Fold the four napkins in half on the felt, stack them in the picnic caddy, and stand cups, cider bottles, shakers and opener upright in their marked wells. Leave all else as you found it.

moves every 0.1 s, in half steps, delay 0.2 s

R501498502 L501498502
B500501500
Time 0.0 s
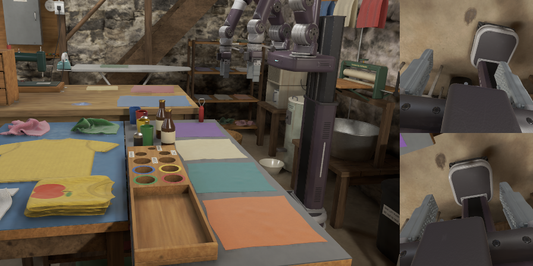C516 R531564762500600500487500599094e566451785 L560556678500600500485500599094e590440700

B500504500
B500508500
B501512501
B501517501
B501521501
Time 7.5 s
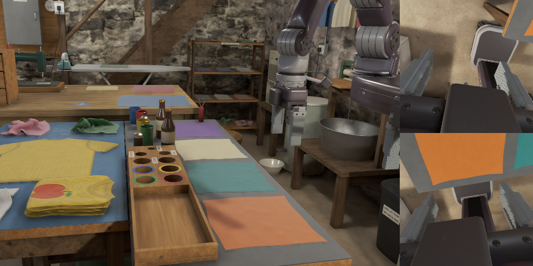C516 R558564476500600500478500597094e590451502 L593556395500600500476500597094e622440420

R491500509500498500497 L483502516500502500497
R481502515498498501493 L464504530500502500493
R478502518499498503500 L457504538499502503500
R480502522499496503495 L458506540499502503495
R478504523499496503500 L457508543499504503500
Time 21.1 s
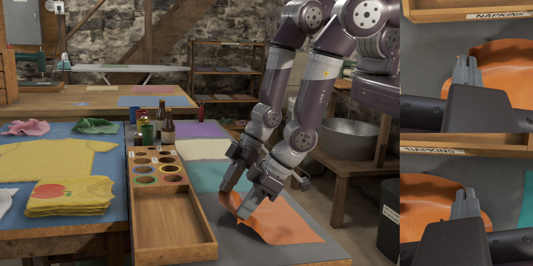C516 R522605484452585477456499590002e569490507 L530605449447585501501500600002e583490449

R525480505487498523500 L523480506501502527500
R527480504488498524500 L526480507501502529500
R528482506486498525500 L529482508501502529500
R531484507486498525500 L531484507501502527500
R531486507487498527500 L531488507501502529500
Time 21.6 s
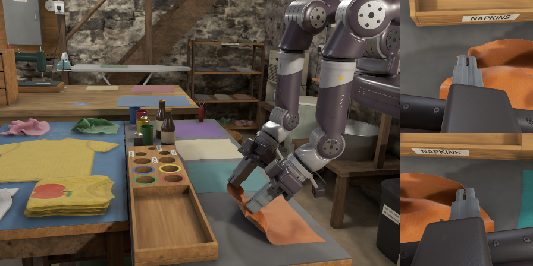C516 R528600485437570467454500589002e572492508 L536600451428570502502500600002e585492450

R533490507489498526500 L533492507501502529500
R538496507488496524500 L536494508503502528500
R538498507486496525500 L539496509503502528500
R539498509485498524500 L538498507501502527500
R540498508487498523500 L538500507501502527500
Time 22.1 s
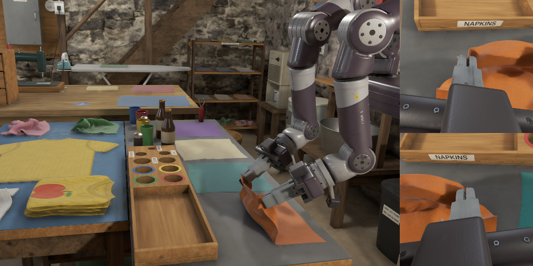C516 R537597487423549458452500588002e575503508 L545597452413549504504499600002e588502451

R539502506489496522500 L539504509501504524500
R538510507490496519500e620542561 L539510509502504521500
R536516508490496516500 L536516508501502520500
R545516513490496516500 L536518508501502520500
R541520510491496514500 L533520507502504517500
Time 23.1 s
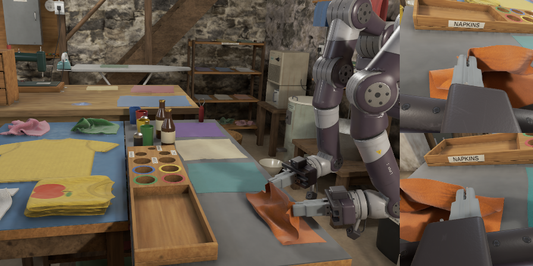C516 R554605491416515448448500585002e596529517 L562605456402515509509500600002e599532454

R517518502497498506500 L518518504500502504500
R515518503497498504500 L515518503500502504500e530524500
R515516503497498504500 L515516503500502504500
R515516503 L515516503500502504500
R513514502498498501500 L512512501e518516500
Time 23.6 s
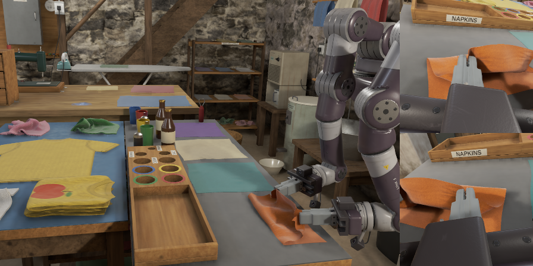C516 R559610492416510447446500584002e599537518 L567610457401510511511500599002e605540454

R503498501502500499500 L498494501499500498500
L500496500
L502498499500500500500
R503498501
hold
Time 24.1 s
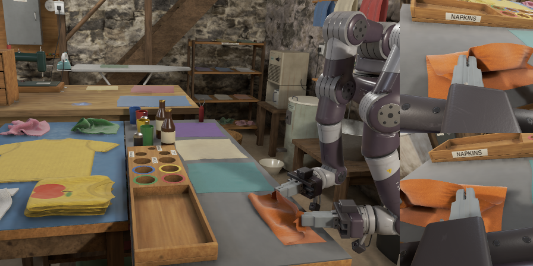C516 R558610492416509447446500584002e599538517 L568611457401510511511500599002e606540454

R500496500 L498496501
R496492500502500495500 L493492499500500496500
R492488497504500491500e482472491 L490488498500498491500e490486498
R489488497504502491500 L487484498499498489500
R487486496506502490500 L485482497498498488500
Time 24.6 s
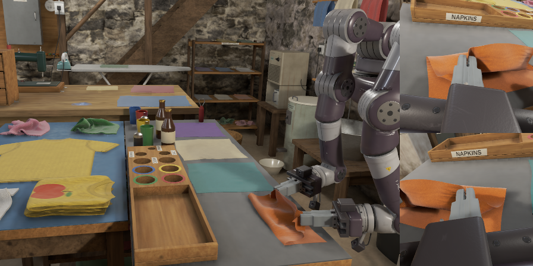C516 R557609491416513447447500585002e597534517 L566610457401513510510500599002e604537454

R485486497508502489500 L482482496500498487500
R482484496509502486500 L479482495499498485500
R479484495510502484500 L477482494498498483500
R477482494510502484500 L475484495497498481500
R474484493510502481500 L472484494498498479500
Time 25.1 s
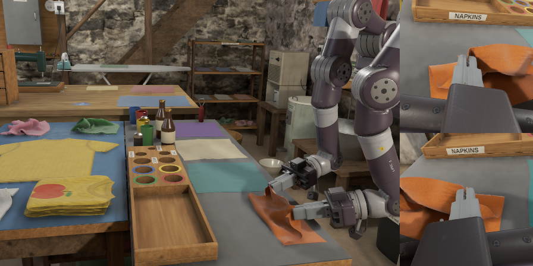C516 R552605490418527450448500586002e593522515 L560605456404527508509500600002e598524453

R472484494511502478500 L471484492499496476500
R471484492513502477500 L469484493498496474500
R471486492514502479500 L469486493498498474500
R471492492514502479500 L471490492499498476500
R471496492513502477500 L474496493499498476500
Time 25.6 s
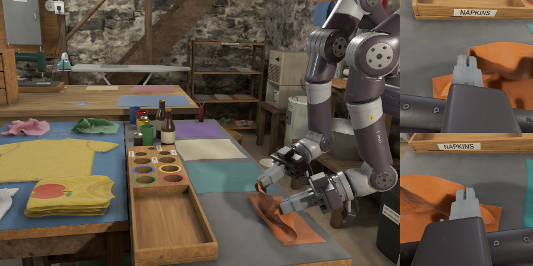C516 R544601488424548456450500587002e588505513 L552601454412548505506500600002e592506452

R474500493511502478500 L475500495499498476500
R475500495510502481500 L477500494498498479500
R478502496510502484500 L479500495499498480500
R482502496509502486500 L480502497500498482500
R485500497507502487500 L483502498499498485500
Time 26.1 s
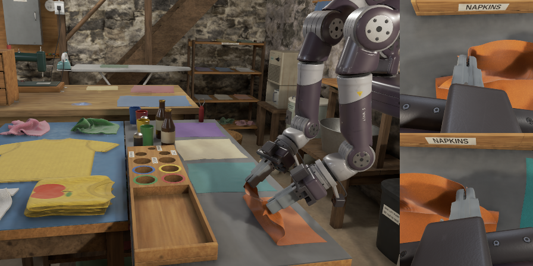C516 R537602487434565463452500588002e584496512 L545602452424565503504500600002e590495451

R487500496505502488500 L487500496498500488500
R487500498506500490500 L489498497499500489500
R492500497505500493500 L492498497500500491500
R497498499
hold
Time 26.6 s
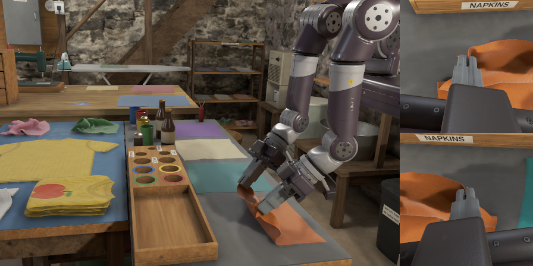C516 R533602486440574468453500588002e582493512 L541602451433574502503500600002e588491450

R503498501500500500500
hold
hold
R505498502497500504500 L505498502500500504500
R510496502496500509500 L511498503500500509500
R515498503495498512500 L515500503500500513500
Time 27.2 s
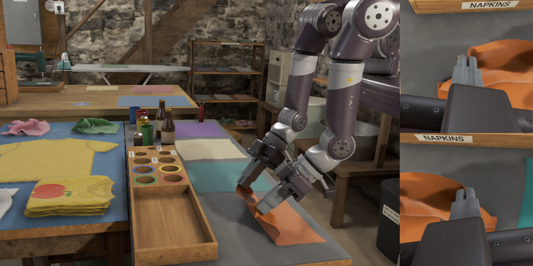C516 R533602486440573468453500588002e582493512 L541602451432573502503500600002e588491450

R518500504493498513500 L518500504501500515500
R521500505491498514500 L521500505502502517500
R522500504489498517500e495528494 L522502504501502520500
R528504506489498522500e491538491 L525504505500502522500
R531506507489498522500 L529506508501502524500
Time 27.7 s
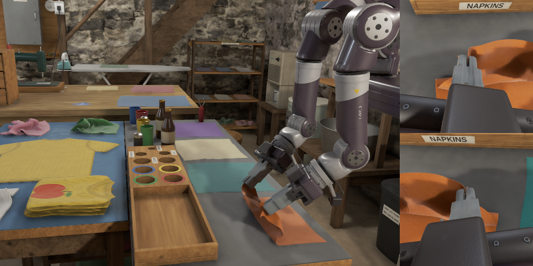C516 R538602487432562462452501588002e583498512 L546602452422563503504500600002e590498451

R533508507487498523500 L533508507502502526500
R536512508486498525500 L538512507503502528500
R538518507487496523500 L538518507502504526500
R536520508488496520500 L536520508501504524500
R534520509490498519500 L533520507502502521500
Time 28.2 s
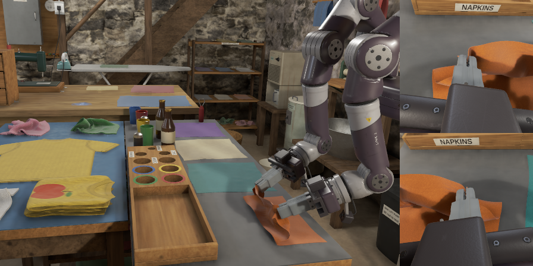C516 R547606489422542454450500587002e586514512 L555606454410543506507500600002e594514452

R529518508492498515500 L529518508502502517500
R523516506493498513500 L523516506501502515500
R521516505494498510500 L521516505499502512500
R517514502495498507500 L517514502500502509500
R514510502497498506500 L515510503502502508500
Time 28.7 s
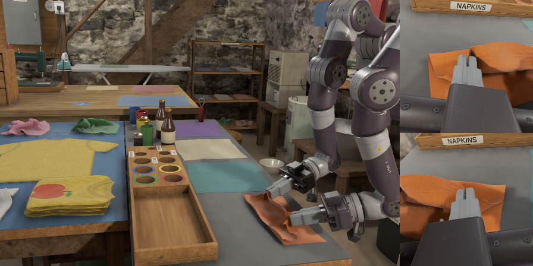C516 R554611491418527450448500586002e591528513 L562611456404528508509500600002e599530453

R510506502
L504502500
hold
hold
hold
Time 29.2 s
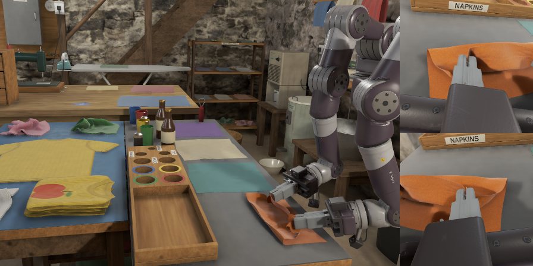C516 R555613491417524449448500585002e593532514 L563613456403523509510500600002e601533453

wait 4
R507500501 L508502503
R511500503500498500510 L513504502499500498508
R512500505500500500509 L513504500
R509498504500502500513 L511500499500498500516
R507498505 L509498495
R505498509498502501516 L510498493500498500514
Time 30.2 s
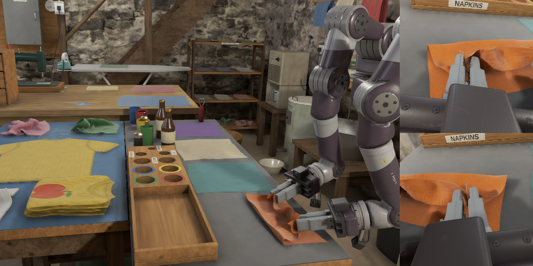C516 R557613492417524449448500585024e593532513 L565613456403524509509500600026e602534454

R503498514 L509500491
R503498514500502500500 L510498488500498500500
R511498512 L515498494499498498500
R521498509502500499500 L522498500501500497500
R527496508 L527496504501502497500
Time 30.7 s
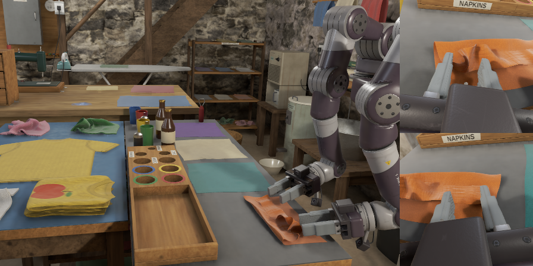C516 R558613495417524450449501586040e593533516 L568613454403524507507500600040e602535453

R527492508501498497500 L527492504499502498500
R524492508 L527490504499502498500
R522488507503498496500 L522488504500502496500
R518480504507498492500e486470491 L518480504499502489500e496490502
R513472502509498486500 L513472502499502485500
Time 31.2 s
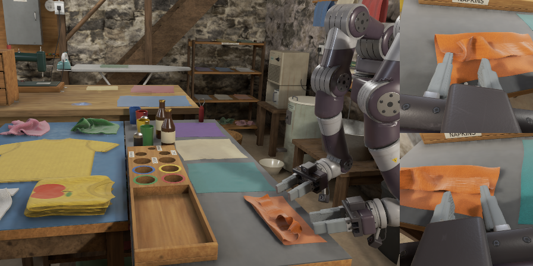C516 R565611497418527450448500585040e595531515 L575611455404528509509500600040e603533453

R509464500510498484500 L508464503498500479500
R507460501510500481500 L505460502497500477500
R501460502512502480500 L500460500497500477500
R493464499514502479500 L495464498497498477500
R485468497512502480500 L487468498497496477500
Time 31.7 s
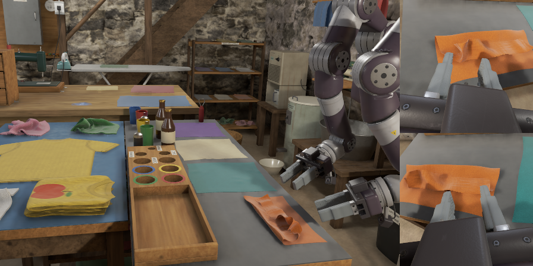C516 R567602497424545453447501585040e590512512 L576602455412546509510500600040e597515455

R482472496510502481500 L482472496498498479500
R479476495511502483500 L479474495499498480500
R478478493510502484500 L479476495500498482500
R478480493509502486500 L479480495499498485500
R479482495508502489500 L479484495497498486500
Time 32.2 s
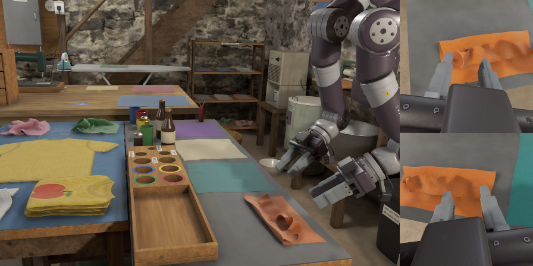C516 R562595496433563460449501586040e586492511 L572595454422563506507499600040e594494453

R480486497506502490500 L480486497498498488500
R483490498504502491500 L483488498500500491500e510464493
R489494497 L490492498500500496500
R499496498502500499500
hold
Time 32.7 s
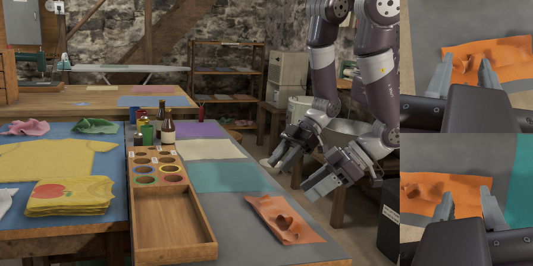C516 R557592495438570464450501587040e585483512 L566592453429570505506500600040e595484452

hold
R500498500495506496500 L501500497496504497500
R497498499493512490500 L499500494490506494500
R497498499492514489500 L497498495490508494500
R497498499492514489500 L497498495490508494500
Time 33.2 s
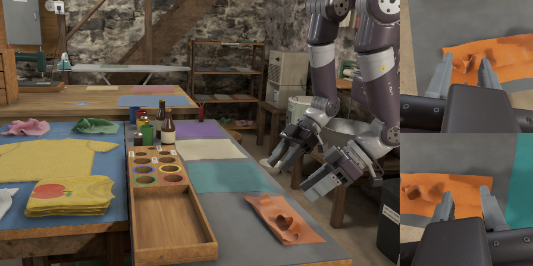C516 R556592495440572465454504589040e585482511 L566592452431572504509503600040e594482452

R497500499493514486500 L497498495490508494500
R496500500493516486500 L497498495490510494500
R496498500491518487500 L496498493489510492500
R497498499491518487500 L498498492489510492500
R496498500493518486500 L497498495489512492500
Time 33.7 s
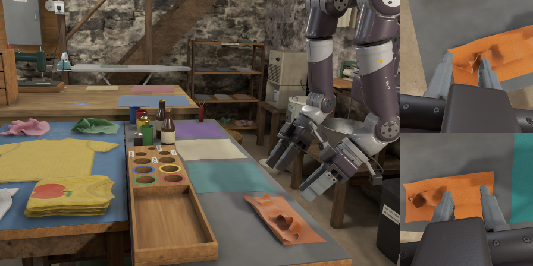C516 R555592495444576468470517594040e585479511 L565592451436577503518512598040e594479450

R496500500493518486500 L497500495487512493500
R495498498491520487500 L495498496487512493500
R495498498492522484500 L495498496488514490500
R495498498492524484500 L495500496488516490500
R495500498492524484497 L495498494488516490500
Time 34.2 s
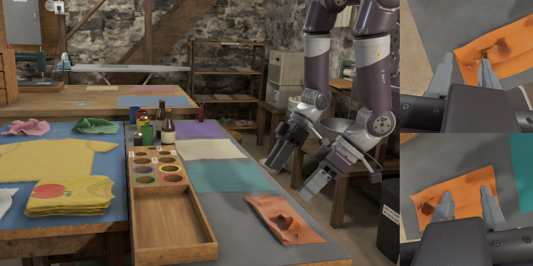C516 R553592494450582472491527596040e584476511 L564592449443582501531520593040e594476449

R493500499491524482497 L495498494488516490500
R493500499491526482500 L493498495488518490500
R492498497492528484500 L494500497487518489500
R492498497492530484500 L494500497487520489497
R492500497492530484500 L495500496489520488500
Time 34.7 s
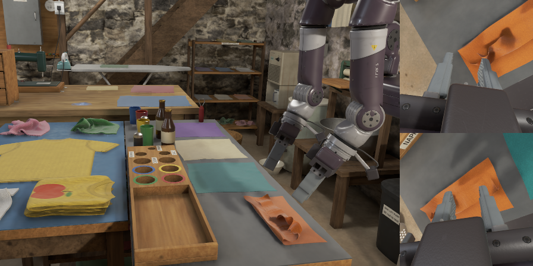C516 R551592494457587477520534592037e583473511 L561592448451587500548527584040e594473448

R493500499492530481500 L493498495489520488500
R490498498493530483500 L494500497490522489500
R490500498493532483500 L492500497490522489500
R492502497493532483500 L494500497489522488500
R492500497496530484500 L492500497492522489500
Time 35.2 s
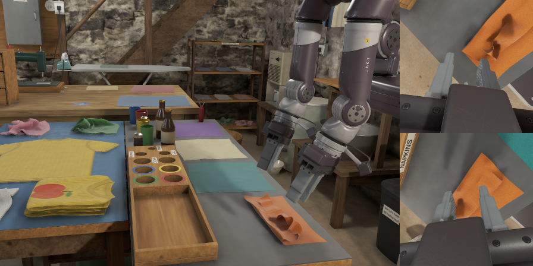C516 R548592493466592482551535579037e581472511 L559592447461592500567528569037e593471447

R493500499497530486500 L493500499492522489500
R492500497497532486500 L495500498492522489500
R492500497497532486500 L493500499493522490500
R492500497497530486500 L492502497494522489500
R493502499498528488500 L493502499494522489500
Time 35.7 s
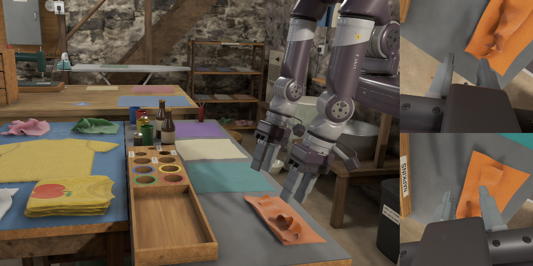C516 R545593492475596488577528558037e579472510 L557593446472596500583525550037e591470447

R493502499499526489500 L495500498494520489500
R495500498499516494500
Re480494488
Re480494488 L503498501500500500500
Re480494488
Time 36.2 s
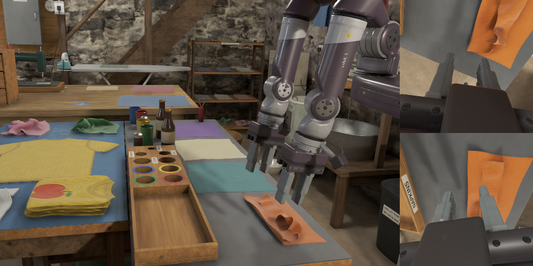C516 R543594492481598490588521542037e575472508 L555593445479598500590520538037e590471446

Re476492488
R500498500499508498500 L500500500499506498500
R496500500499518494500 L496502500497514495500e504510500
R494502497499524489500 L496502500496518493500
R494502497501524488500e485502497 L494500501498518492500e499510498
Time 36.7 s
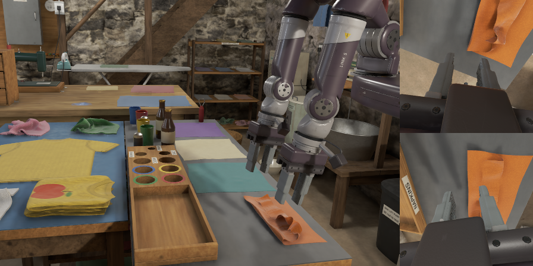C516 R543594492482598491591520536037e573472508 L555594445481598500593518533037e590472447

R495504498504520491500 L494504501499514489500
R496508500505512493500 L496508502499508489500
R495516498504506491500 L496516502500504491500
R495528498504502491500 L495526503500500491500
R495536498504500491500 L496536505500500491500
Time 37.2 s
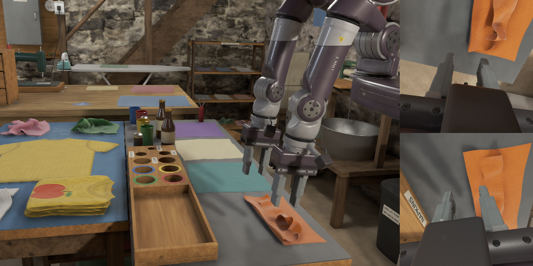C516 R541596491491600496597510522037e570475506 L553596446490599500597510523037e588476447

R496540497503500492500 L497542506500500491500
R496542497503500494500 L495542507500500491500
R496540497503500494500 L495540507500500491500
R497528499503500496500 L497528504
R500510500502500499500 L501510502
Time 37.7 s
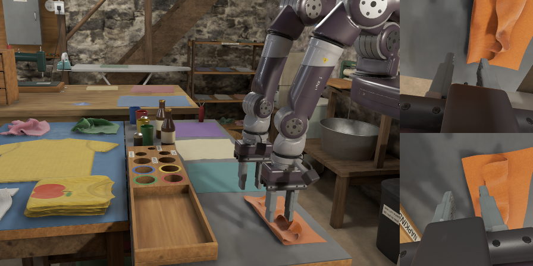C516 R539608490499600500597501522037e566487504 L551608447499600500597500523037e583488448

L503498501500500500500
hold
hold
R502504499 L504504500
R504510500 L507510496
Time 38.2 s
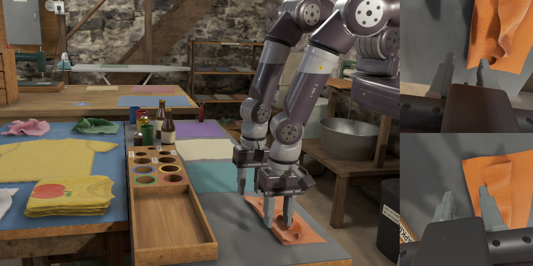C516 R539609490500600501597500522037e566489504 L551609447500600500597500523037e582489448

R506514499 L509514495
R506518499 L510518497
R504522500 L508522498
R503524501 L504524498
R503522501 L502522499
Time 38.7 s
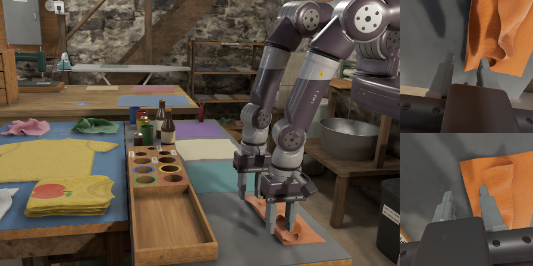C516 R540614490500600501597500522037e565493503 L553614446500600500597500522037e582493447

R503518501 L503518501
R500510500 L501510502
hold
R503500501
hold
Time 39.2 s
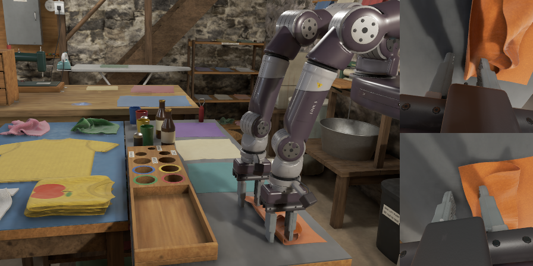C516 R540618490500600501597500522037e565497503 L552618446500600500597500523037e581497447

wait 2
R505498502 L504500500
R508498503500500500493 L507500501500500500493
R508500503 L508498503
R507498501500500500494 L508496503500500500494
R508498503 L507498501
R508500503500500500494 L507498501500500500494
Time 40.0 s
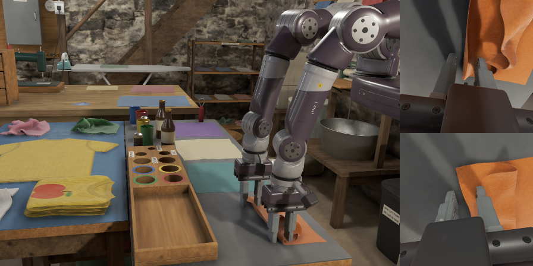C516 R541618490500600501597500522025e565497503 L554618447500600500597500523024e582497447

R505498502 L508498503
R507498501498500501491 L508498503500500500492
R507498501498500501491 L507498501
R508498503500500500497 L507498501500500500497
R508500503 L508498503
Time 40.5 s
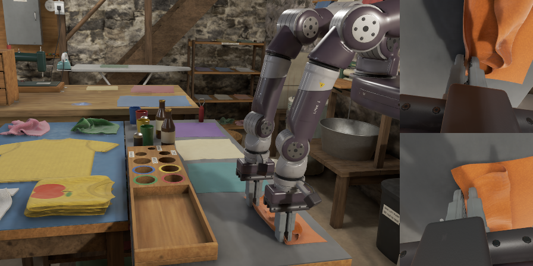C516 R542618490500600500597500522009e566496502 L555618447500600500597499523009e582496447

R507500501 L508498503501500502505
R505498502500500500506
hold
hold
R503500501500500500495 L501498502500500500495
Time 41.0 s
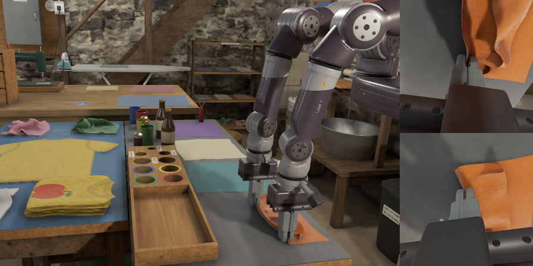C516 R544618491500600500597500522006e566496502 L557618447500600501597500523005e582496447

hold
hold
hold
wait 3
R503486501 L502486499
R503472501 L500472500
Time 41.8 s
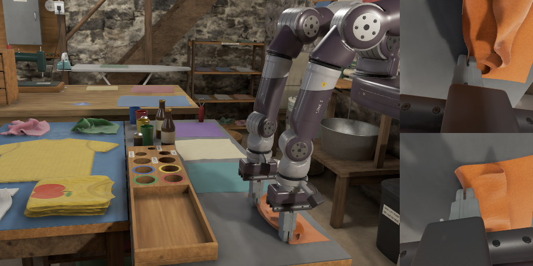C516 R544618491500600500597500522002e566496502 L556618447500600501597500523002e582496448

R504464500 L500464500
R504462500 L497462499
R503458501 L496460500
R500456500 L493456499
R500454500 L490452498
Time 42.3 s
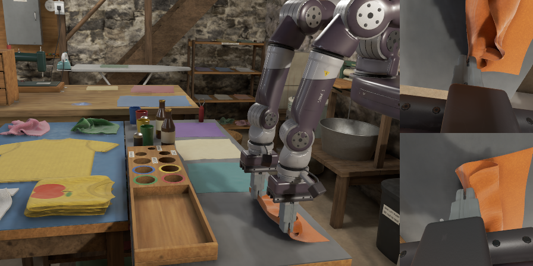C516 R544610491500600500597500522002e567487503 L556610447500600501597500523002e583488447

R497452499 L489452497
R492450497 L487452498
R485452497 L482454496
R480456497 L478456496
R477460494 L477460494
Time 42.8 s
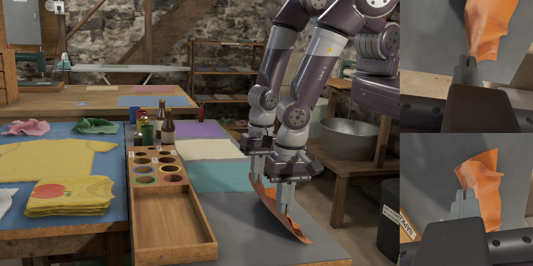C516 R543598490500600500597500522002e570477505 L552597446500600501597500523002e586478447

R474466493 L477464494
R475468495 L479468495
R477472494 L480472497
R479476495 L482476496
R487486498 L490486498
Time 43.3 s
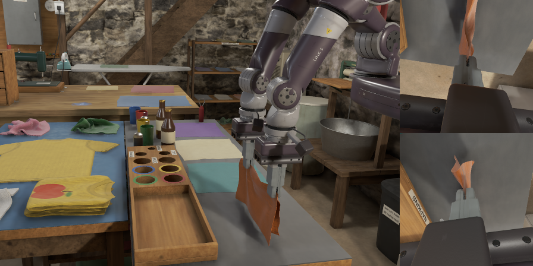C516 R536588489500600500597500522002e570472506 L546588445500600501597500523002e587473446

R497494499
hold
L503498501
hold
hold
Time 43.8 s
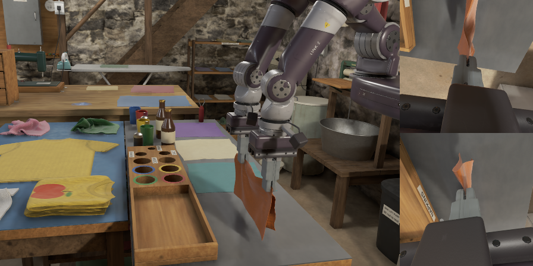C516 R533585488500600500597500522002e570472507 L543585444500600501597500523002e587473446

hold
hold
hold
L503498501
hold
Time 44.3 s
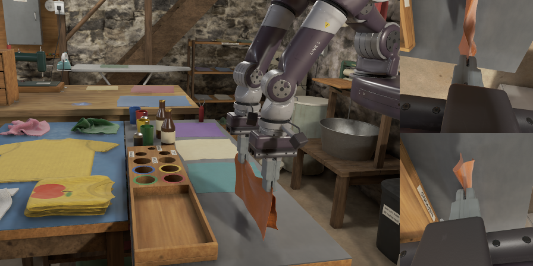C516 R533585488500600500597500522002e570472507 L543585444500600501597500523002e587473446

hold
hold
hold
hold
hold
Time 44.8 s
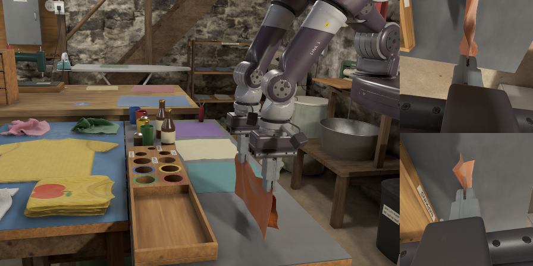C516 R533585488500600500597500522002e570472507 L544585444500600501597500523002e587473446

hold
hold
R505506502497500504500 L507508501499500503500
R511514503497500508500 L511516503499500507500
R513518502496500509500 L513516504499500512500
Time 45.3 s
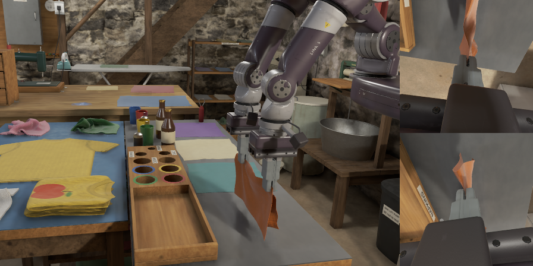C516 R533586488499600500597500522002e570472507 L544586444499600501597500523002e587473446

R515518503494500510500 L513516504499500512500
R515516503494500510500 L515516503499500512500
R516516505496500509500 L518516504499500512500
R519516506496500509500 L520516503501500511500
R523518506495500512500 L522518504501500511500
